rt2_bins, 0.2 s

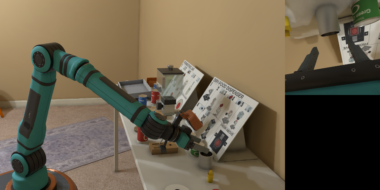R 589 -697 99, 83 -35 -44, 39 92 0, 75. Camera -195 -1412 644, 54 78 -31, 83 -56 3

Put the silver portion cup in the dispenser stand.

0 135 125 111 128 128 129 82
